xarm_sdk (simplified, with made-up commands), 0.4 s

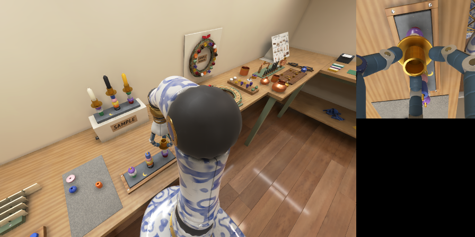R 367 -83 147, 0 1 -100, -78 62 1, 40, tips 0 -28 146, 24 14 146, -24 14 146. Base. Camera 6 102 682, 58 -43 -69, -60 -80 0
arm.set_servo_cartesian([367.2, -82.7, 147.3, 179.6, 0.2, -128.7])
arm.set_gripper_position(237)
arm.move_thumb(0.0, -27.7, 146.2)
arm.move_index(24.2, 13.8, 146.0)
arm.move_middle(-23.9, 14.2, 146.2)
base.move(0.0, 0.0, 0.0)

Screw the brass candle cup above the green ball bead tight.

arm.set_servo_cartesian([367.0, -83.7, 149.1, 179.6, 0.2, -128.3])
arm.set_gripper_position(225)
arm.move_thumb(0.0, -25.7, 146.2)
arm.move_index(23.2, 12.8, 146.0)
arm.move_middle(-22.9, 13.2, 146.2)
base.move(-0.1, 0.0, 0.0)
